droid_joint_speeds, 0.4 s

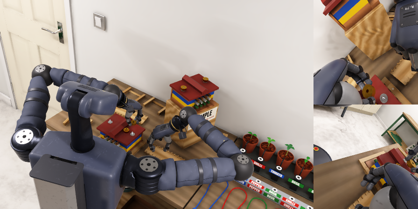R joints 91 69 -88 121 121 -69 -54, 378 -195 93, 0 0 -100, -19 98 0, 36, tips 15 21 124, 24 72 125, 6 72 125, -10 40 66, -22 39 60. L joints 106 22 -90 118 72 -71 68, 439 -54 160, 0 -1 -100, -83 56 -1, 20, tips 15 -27 124, 24 -63 125, 6 -61 125, -10 -43 56, -22 -42 51. Torso joints 620. Base. Camera -672 -394 1153, 78 17 -61, 26 -96 7

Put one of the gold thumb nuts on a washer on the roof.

[0.00, 0.00, 0.00, 0.01, 0.00, 0.00, 0.01, 0.62, 0.000, 0.000, 0.000, 0.000, 0.000, 0.000, 0.000, 0.000, 0.000, 0.000, 0.000, 0.000, 0.000, 0.000, 0.000, -0.03, 0.00, -0.03, 0.10, -0.09, 0.00, 0.09, 0.95, 0.000, 0.000, 0.000, 0.000, 0.000, 0.000, 0.000, 0.000, 0.000, 0.000, 0.000, 0.000, 0.000, 0.000, 0.000, 0.000, 0.000, 0.000, 0.000]
